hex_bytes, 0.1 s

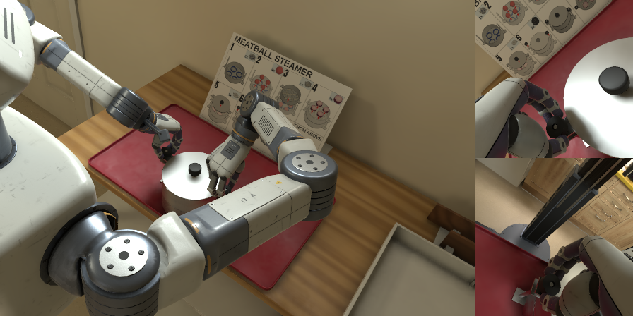R 72 821 697, 1 100 1, -67 1 -74, 22, tips 14 29 124, 24 65 125, 6 66 125, -10 40 61, -21 40 54. L -89 823 815, -1 100 0, -66 0 -75, 22, tips 15 -28 124, 23 -65 125, 7 -65 125, -10 -41 59, -21 -40 54. Base. Camera 952, 9 71 70, 99 -12 0

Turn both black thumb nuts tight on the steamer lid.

8028037F47F17FBA3AEE78008008008008008008008008008008008008008008007FE7FF80D7FD7F4A48EDF800800800800800800800800800800800800800800800800800800
